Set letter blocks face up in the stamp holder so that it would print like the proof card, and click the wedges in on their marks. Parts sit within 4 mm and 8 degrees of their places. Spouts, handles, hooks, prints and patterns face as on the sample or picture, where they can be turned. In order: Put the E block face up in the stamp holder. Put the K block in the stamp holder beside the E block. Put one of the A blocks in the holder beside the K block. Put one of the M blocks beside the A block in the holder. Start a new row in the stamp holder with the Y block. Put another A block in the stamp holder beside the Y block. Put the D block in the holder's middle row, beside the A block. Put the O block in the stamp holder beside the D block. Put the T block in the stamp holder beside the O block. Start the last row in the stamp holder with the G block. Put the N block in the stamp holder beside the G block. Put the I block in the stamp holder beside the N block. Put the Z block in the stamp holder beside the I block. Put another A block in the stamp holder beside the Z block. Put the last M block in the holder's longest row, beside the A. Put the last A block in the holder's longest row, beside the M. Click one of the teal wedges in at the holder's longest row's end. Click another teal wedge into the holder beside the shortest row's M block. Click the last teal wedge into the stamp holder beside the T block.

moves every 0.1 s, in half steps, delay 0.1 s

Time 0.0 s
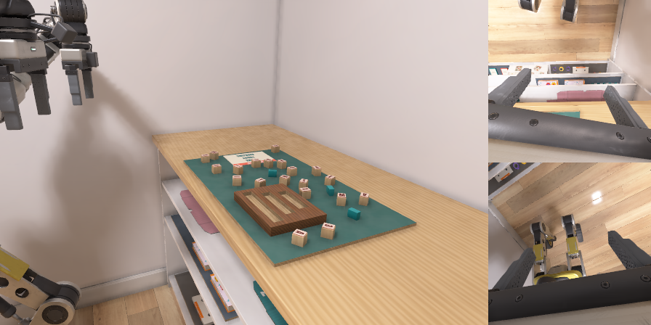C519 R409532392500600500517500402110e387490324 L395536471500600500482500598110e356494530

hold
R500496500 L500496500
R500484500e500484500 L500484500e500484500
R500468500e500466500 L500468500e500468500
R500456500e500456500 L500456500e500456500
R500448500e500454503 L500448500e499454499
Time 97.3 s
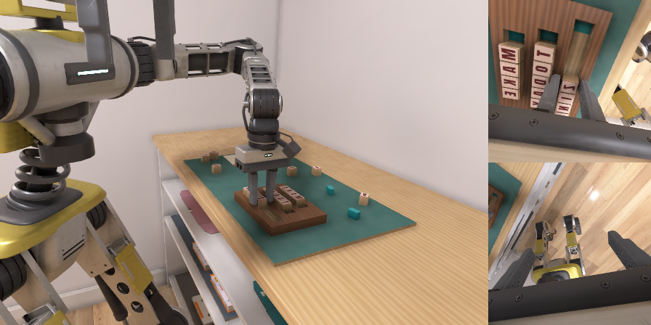C519 R472504342500600500473500404110e424462289 L511580418500600500409500459030e502506487

L521472505500494500500
L548482510500484500500
L579492517500474500500
L607498523500468500500
L624500527500462500500
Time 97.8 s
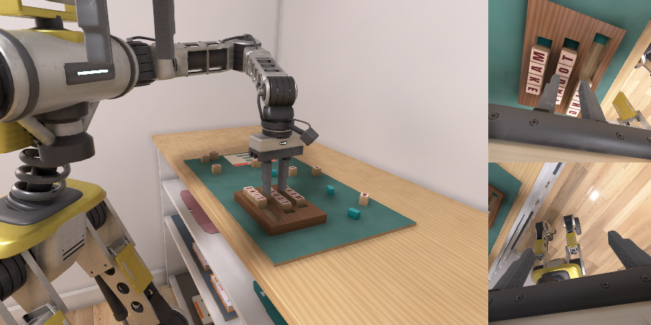C519 R472504342500600500473500404110e424462289 L524576421500600500415500447030e502505487

L631500528500460500500
L634500528501460499500e521502455
L634500528501460499500
L624502527500462497500
L607508523499466499500
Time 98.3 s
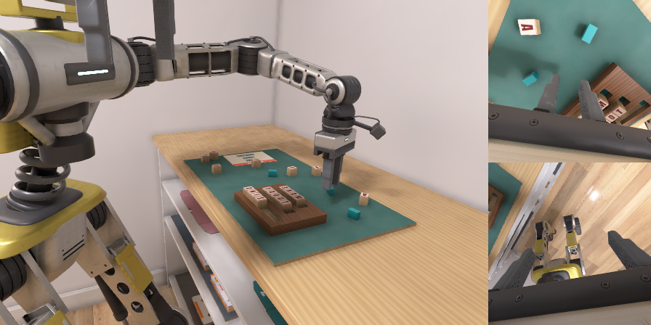C519 R472504341500600500473500404110e424462289 L562576429499600500443500418030e508507475

L582512517501474499500
L549512509501484499500
L524510502
L510504502500498497500
hold
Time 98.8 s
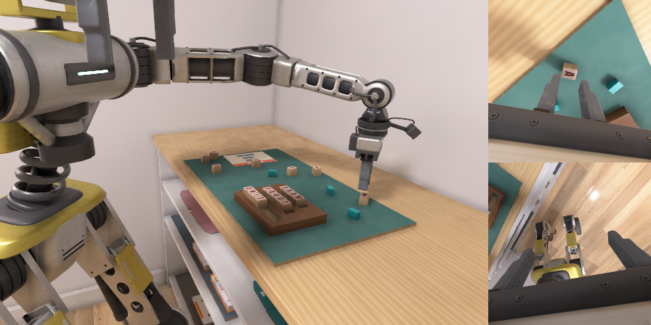C519 R472504342500600500474500404110e424462289 L574578432500600500455500411030e511511464

L500500500
hold
L500508500
L501524499
L500534497
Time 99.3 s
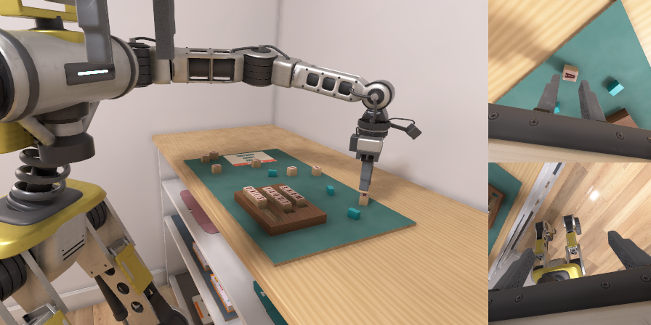C519 R472504342500600500473500404110e424462289 L574580432500600500455500411030e511513464

L499532499
L500524500
L501512501
hold
hold
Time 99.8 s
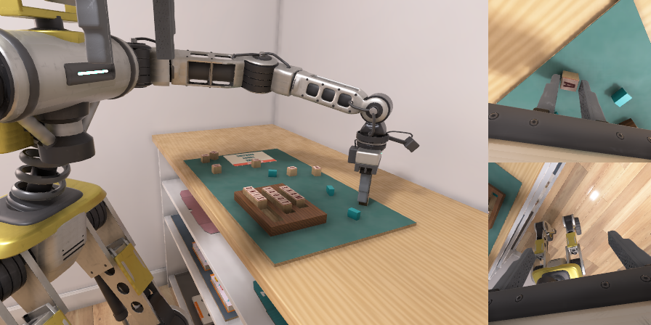C519 R472504342500600500473500404110e424462289 L574585432500600500455500411030e511515462

L500500500500500500470
hold
hold
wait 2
L500492500
L500480500
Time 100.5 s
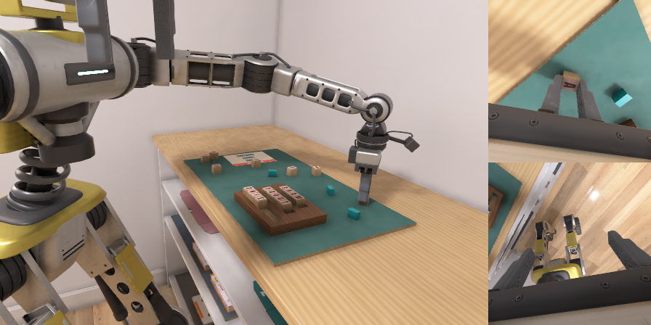C519 R472504342500600500473500404110e424462289 L574585432500600500455500411023e511515463

L500466500
L497458500500502500500
L493456498500512500500
L486458497500526500500
L471472492501554501500
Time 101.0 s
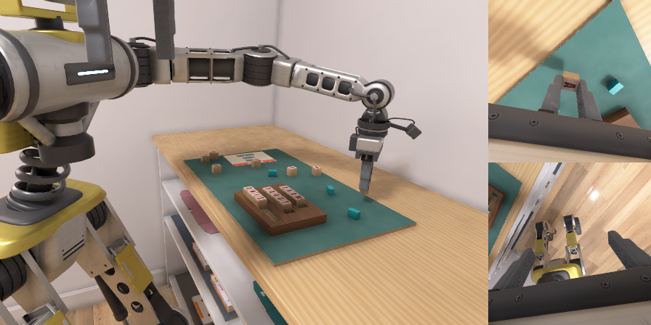C519 R472504342500600500473500404110e424462289 L573576432501600500449500414023e510509466

L454486486500582503500
L444496481499600501500
L441498481500608500500
L438500481500612500500e489486532
L437500482500614503500e488490531
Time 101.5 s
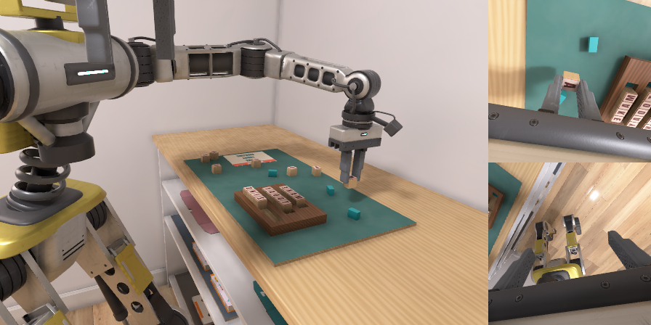C519 R472504342500600500473500404110e424462289 L559573427501600500401501490023e507506476

L437500482500614503500e489494527
L437502480500614500500
L437502480500614500500
L438500481501614501500
L438500481501614501500
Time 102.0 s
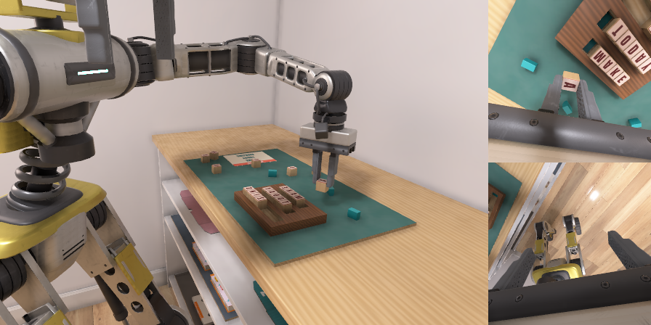C519 R472504342500600500473500404110e424462289 L542573422501600500443500582023e505506482

L438500481500614503500
L437500482499614501500
L437500482500614500500e497496506
L437500480500614500500e500492497
L440500480501612501500e502492496
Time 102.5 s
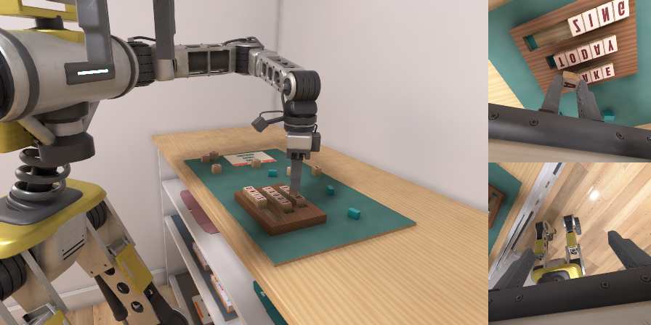C519 R472504342500600500474500404110e424462289 L526573417501600500534500594023e504505484

L445504483501602501500
L452506487500588500500
L466508490500560500500
L483508494500532500500
L494506497
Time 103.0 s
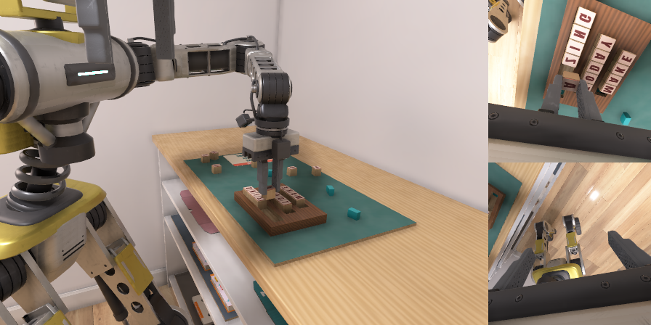C519 R472504342500600500473500404110e424462289 L514574413501600500590499544023e504506483

L497502500499504501500
hold
hold
L500512500
L499526501501498499500
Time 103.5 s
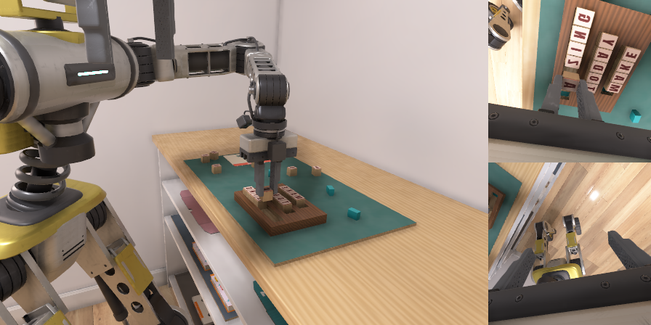C519 R472504342500600500474500404110e424462289 L514575413500600500591500541023e504507484

L499532501
L499530501
L500524503
L500516503
L500508503
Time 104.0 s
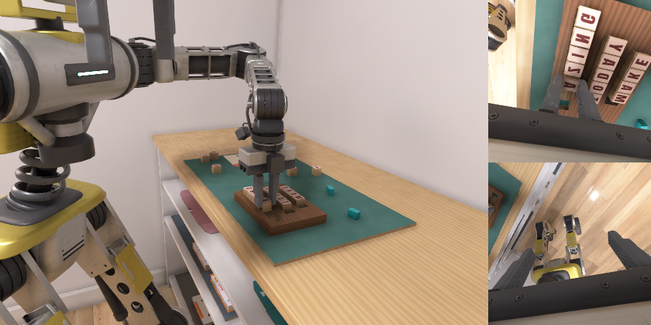C519 R472504342500600500473500404110e424462289 L513582414501600500591499541023e504510483

hold
hold
L499502501501500501510
L499502501501500501507
L500502500
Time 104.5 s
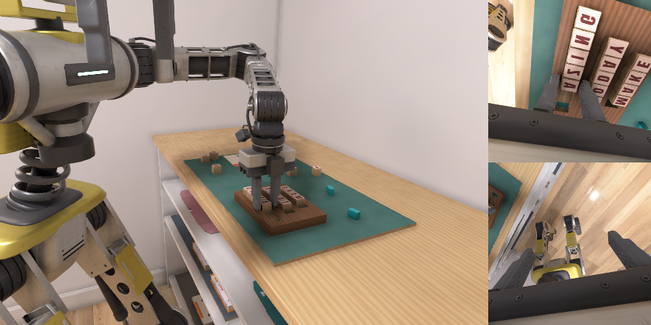C519 R472504342500600500473500404110e424462289 L513583414500600500591500542033e504510483

hold
L500494500
L500486500
L500478500
L500470503500496500500
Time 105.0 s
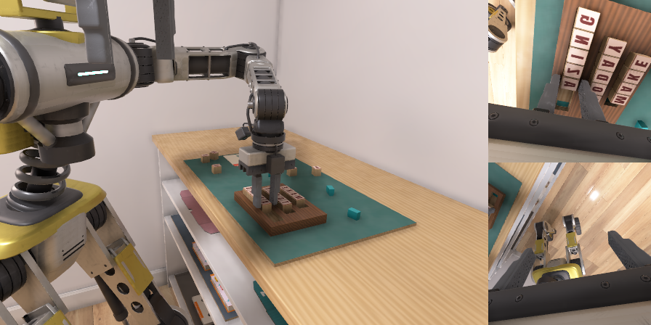C519 R472504342500600500473500404110e424462289 L513579414500600500591500542030e504509483

L497470511500482500500
L492480527500462500500
L487492545500436500500e476492542
L483498560500410500500e464494561
L478500570500394500500
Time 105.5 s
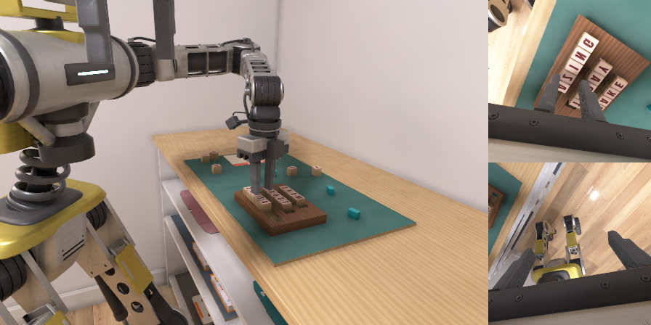C519 R472504342500600500474500404110e424462289 L510576425500600500555500584030e499507493

L476500574500388500500
L475500576500388500500
L476500574500388500500
L476500574500386500500
L475500576501386501500
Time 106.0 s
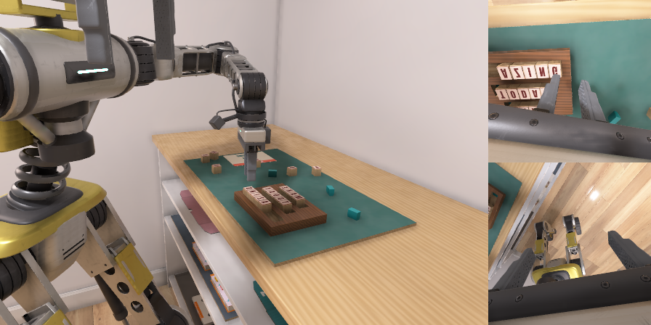C519 R472504342500600500473500404110e424462289 L504576443500600500464501593030e482509511

L475500576501386501500
L476500574500388500500
L475500576500388500500
L474502574500386500500e404510532
L474500574500386500500e403514525
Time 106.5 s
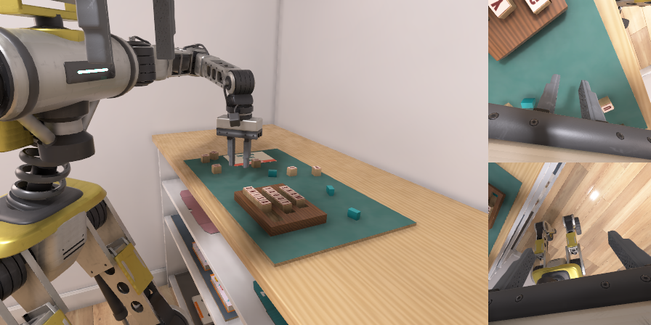C519 R472504342500600500473500404110e424462289 L497576463500600500401500515030e457511523

L474500574501388501500e403516517
L474500574501388501500e406514511
L475500573500388500500e409514503
L474500574501388499500e408512498
L474500574501388499500e415512492
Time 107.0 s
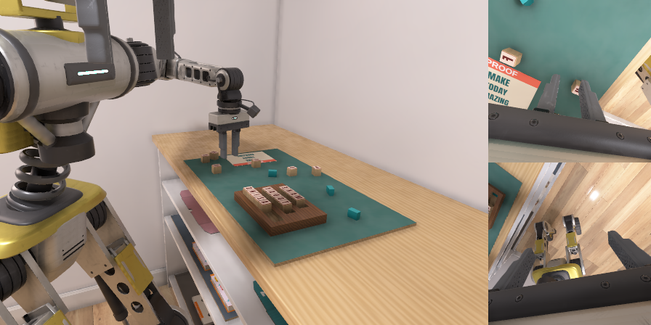C519 R472504342500600500473500404110e424462289 L490576483501600500437500422030e431515525

L471500574501388501500e421510489
L472500573500388500500e428510485
L472500573500388500500e434512482
L472500573500388500500e441510481
L474502568500394500500e452510481
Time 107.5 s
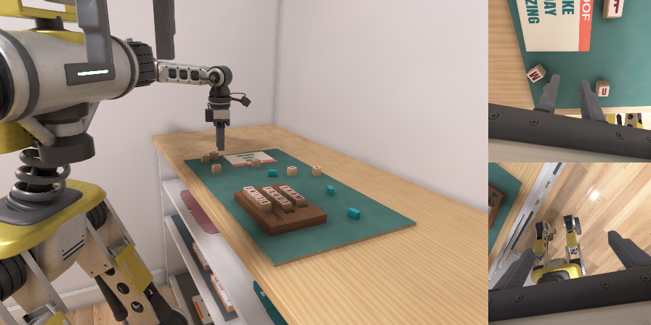C519 R472504342500600500474500404110e424462289 L481576505500600500545500411030e412519521

L475508561500406500500e465508483
L483512546501430501500e476510489
L489512527501458501500
L497508511500482500500
L498504504500494500500
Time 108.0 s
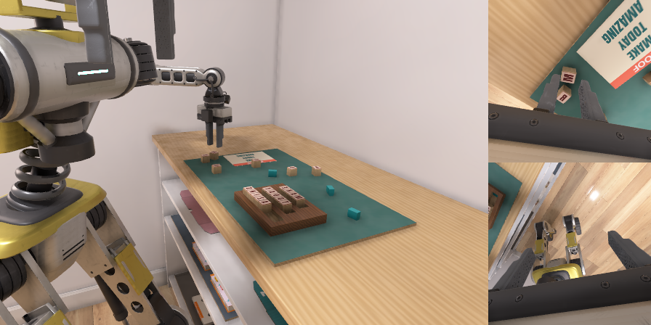C519 R472504342500600500473500404110e424462289 L478578513500600500580500440030e406520518

hold
hold
hold
L501516499
L501532499
L500534500500502500500
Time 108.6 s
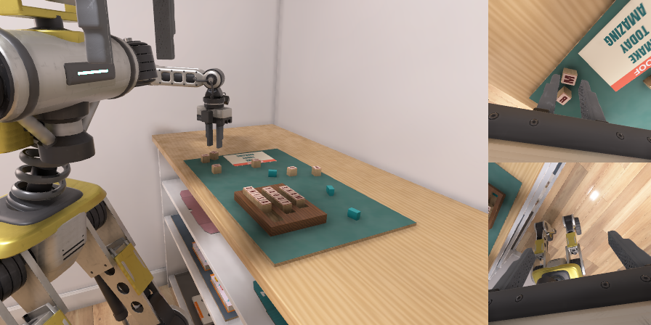C519 R472504342500600500473500404110e424462289 L478580513500600500580500441030e407520518

L500528500
L499516499
hold
L500500500
hold
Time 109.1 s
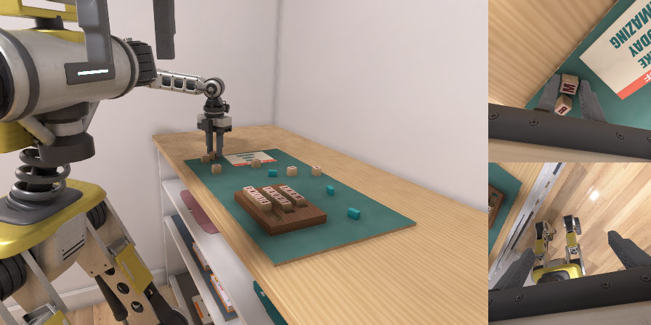C519 R472504342500600500473500404110e424462289 L478585513500600500580500440030e407520518

L500500500500500500470
hold
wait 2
L500498500
L500490500
L500480500e496504498
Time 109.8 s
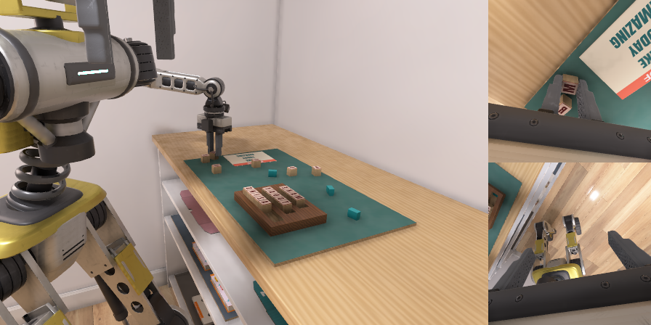C519 R472504342500600500473500404110e424462289 L478585513500600500580500440023e407520518

L500468500e496502498
L501458499e497496500
L505456487500506500500e506492503
L511460471500518500500e517498506
L523472440500536500500
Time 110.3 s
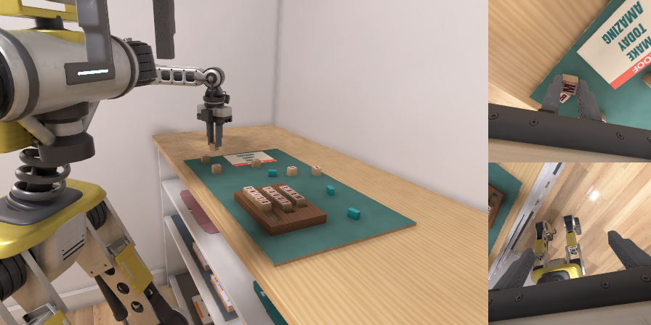C519 R472504342500600500474500404110e424462289 L479574510500600500576500435023e407520519

L537486411500550500500
L543496391500562500500
L546500383500568500500e610492526
L545502378500568500500
L545500378500568500500
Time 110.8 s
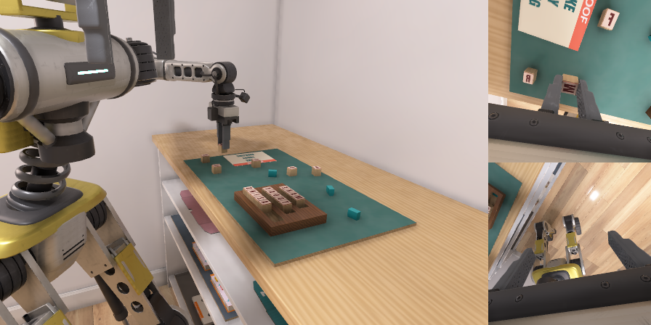C519 R472504342500600500473500404110e424462289 L490573482500600501530501405023e433517525

L545500378499570501500
L545500378497570500500
L544500377497568500500
L544500377497568500500
L542500375500570500500e640472413
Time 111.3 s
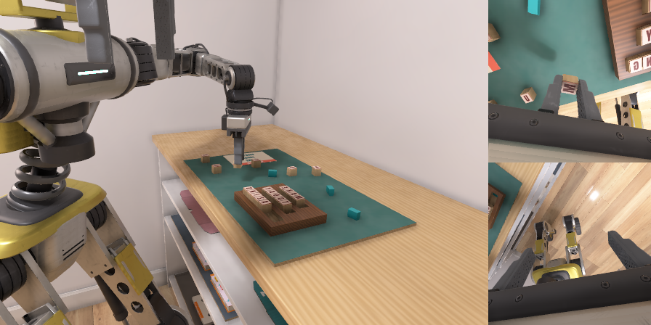C519 R472504342500600500473500404110e424462289 L502573449500600500466500406023e475509515

L542500375499570499500e623474401
L542500375499570499500e605478393
L541500380497568500500
L537502391500560500500
L530506406499552499500
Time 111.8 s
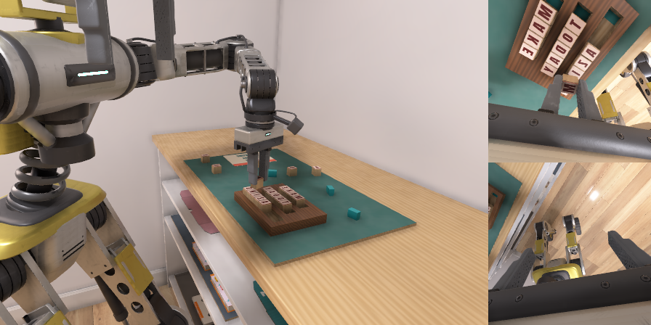C519 R472504341500600500473500404110e424463290 L512573420500600501420500439023e502505487

L519508438499534499500
L512508469497518500500
hold
hold
hold
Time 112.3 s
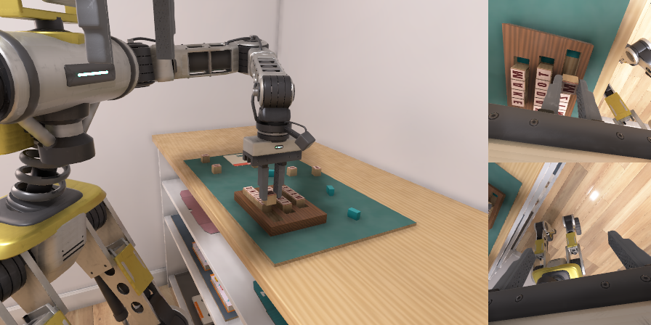C519 R472504342500600500474500404110e424463290 L515575409500600500409500459023e506506479

L500500500
L501502499
L501512499
L500524500
L499530501500502500500
L500530503
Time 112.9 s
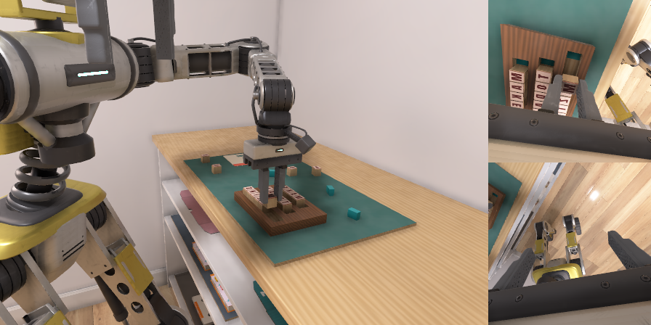C519 R472504342500600500473500404110e424463290 L515578408500600500409500459023e506508478

L500522503
L500516503
hold
L499502501
hold
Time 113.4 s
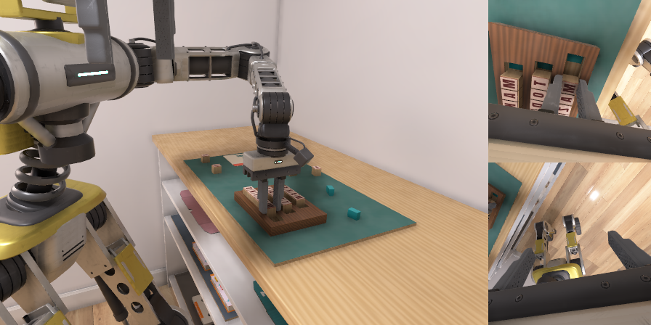C519 R472504342500600500473500404110e424463290 L515582409500600500409500459023e506509478

hold
L500500500500500500510
L500500500500500500507
hold
hold
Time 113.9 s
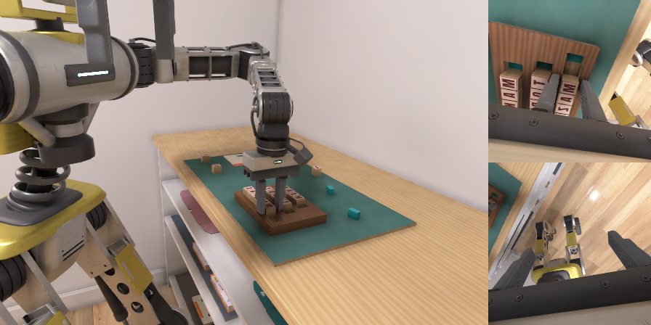C519 R472504342500600500473500404110e424463290 L515582409500600500409500459030e506509478

L500498500
L500492500
L500482500
L503474503500498500500
L507470510500494500500
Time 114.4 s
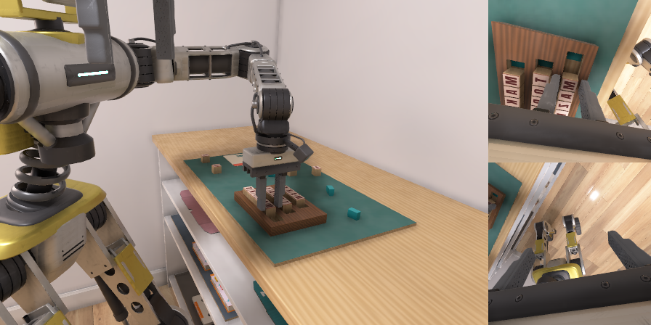C519 R472504342500600500473500404110e424463290 L516578410500600500409500458030e506508479

L519478532500480500500
L535488558500466500500e479490542
L554496587500450500500e468496560
L564498607500440500500e460502568
L568500617500434500500e455502566
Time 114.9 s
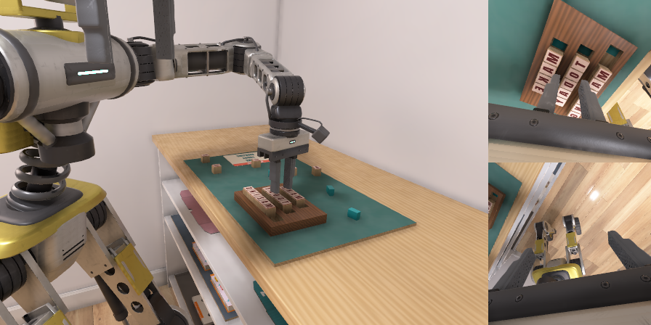C519 R472503342500600500474500404110e424462289 L526576427500600500429500430030e499506492

L570500618500432500500
L571498617501432499500
L571500617503432500500
L570500618501432501500
L570502615500434500500
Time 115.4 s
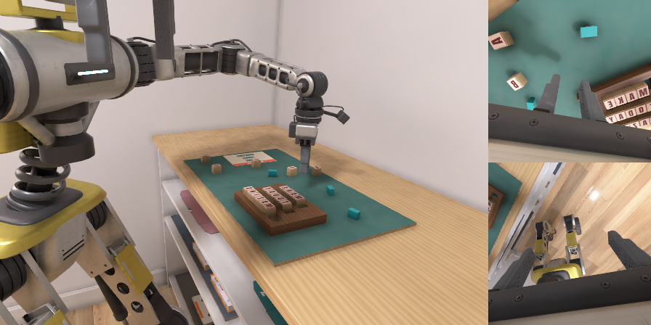C519 R472504342500600500473500404110e424462289 L545575459499600500485500401030e490508503

L563506605501442499500
L552510588501450499500
L535512555501466499500e504498493
L519510526501484499500
L508504509501494499500
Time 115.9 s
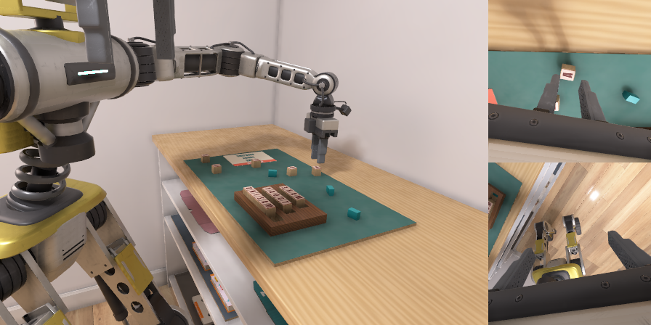C519 R472504342500600500473500404110e424462289 L557578479500600500524500403030e490509503

L503502503
hold
hold
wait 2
L500516497
L500532497
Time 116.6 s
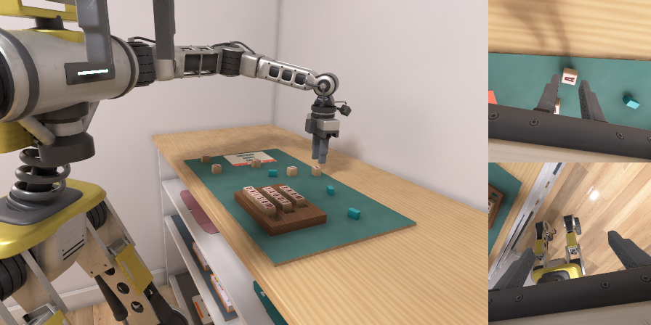C519 R472504342500600500473500404110e424462289 L557578479500600500525500403030e491509503

L500536500
L499530501
L499518501
hold
hold
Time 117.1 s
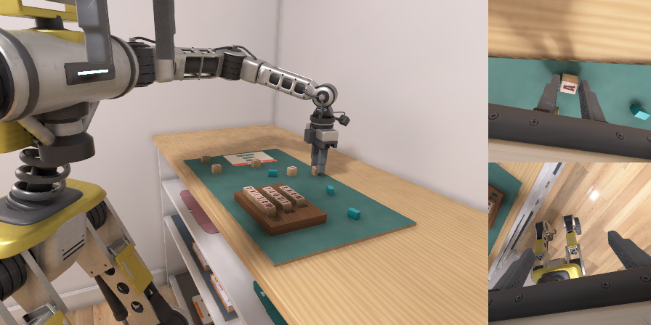C519 R472504342500600500473500404110e424462289 L557585479500600500525500403030e491511502

hold
L500500500500500500470
hold
hold
hold
L500494500
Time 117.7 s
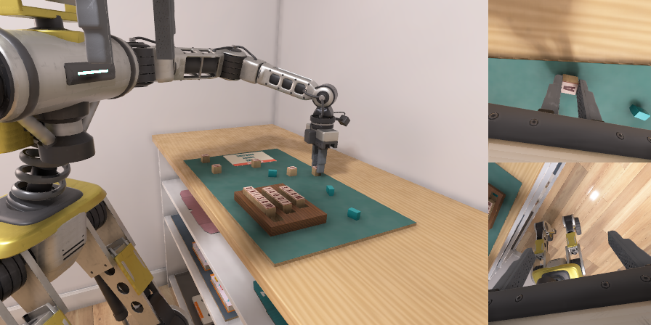C519 R472504342500600500473500404110e424462289 L557585479500600500525500403023e491511502

L500484500
L500472500
L500460500
L496456493500504500500
L489458480500512500500
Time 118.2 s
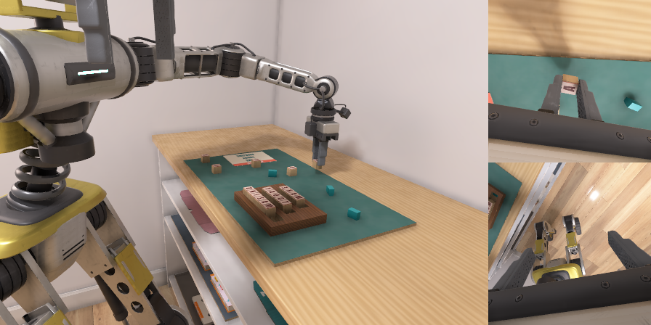C519 R472504342500600500473500404110e424462289 L556576478500600500523500403023e490509503

L477468455500524500500
L461480427500538500500
L448492404500552500500
L441498391499558501500e512488486
L440500386500560503500e521492478
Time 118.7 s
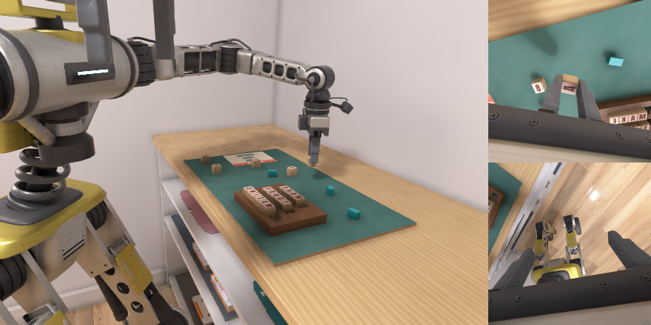C519 R472504342500600500473500404110e424462289 L544573455500600500480500402023e490507503

L439500385501562501500e529496467
L439502385500562500500e532496461
L440502383499562501500e537494452
L440500383499562501500e542494439
L439500385499562501500e542494431
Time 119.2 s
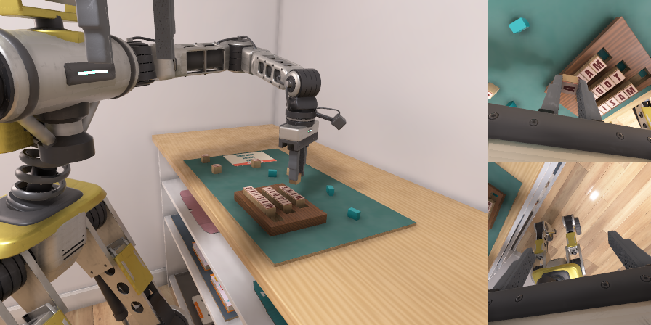C519 R472504342500600500474500404110e424462289 L530573427500600501434501425023e500505491

L443502392499556501500
L448506404499550501500
L460508428500538500500
L477508458500522500500
L492506483499510501500
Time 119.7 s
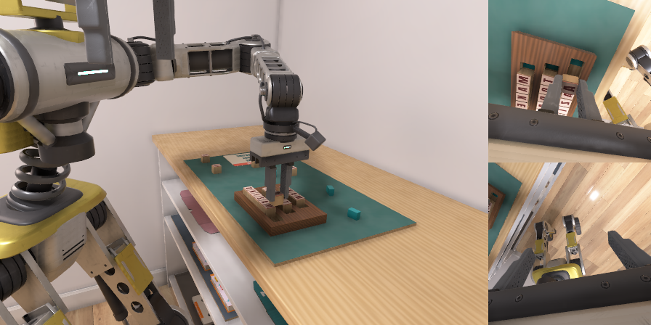C519 R472504341500600500473500404110e424462289 L518574404500600501409500458023e508505474

hold
L500500500
L500500500
hold
L500506500
L500518503
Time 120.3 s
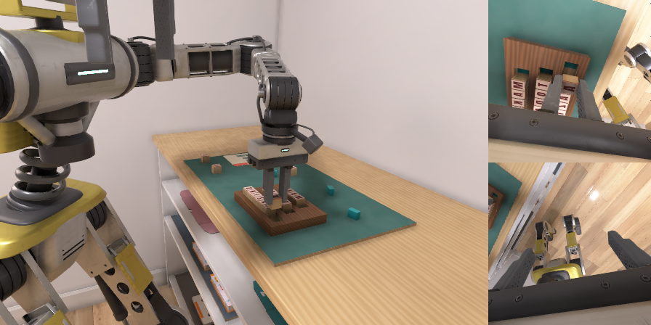C519 R472504342500600500473500404110e424462289 L518576404500600500409500459023e508506474

L500528503
L500532500
L499528501
L500520503500500497500
L500510503
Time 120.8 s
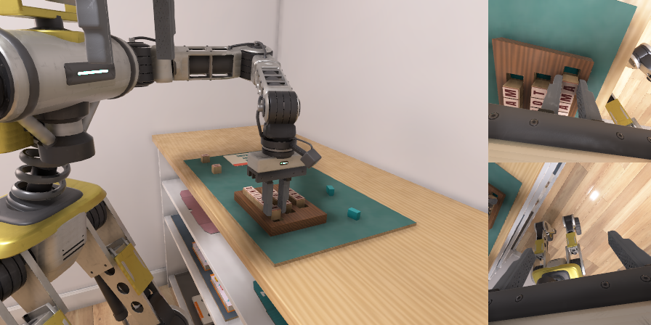C519 R472504342500600500473500404110e424462289 L517582404500600500409500459023e508509474

L499504501500500500500
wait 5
L499502501
hold
hold
hold
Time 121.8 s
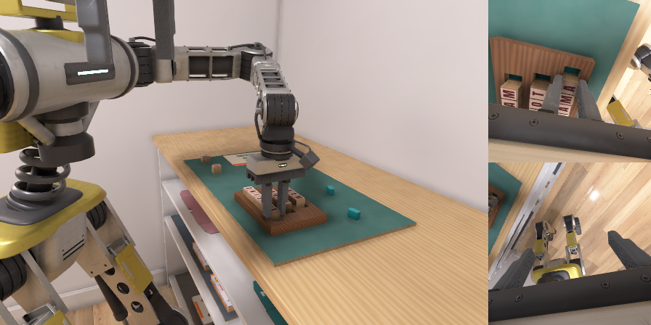C519 R472504342500600500473500404110e424462289 L517582405500600500409500459023e508510474

L500502500500500500510
L500502500500500500507
hold
hold
L500494500
L500486500
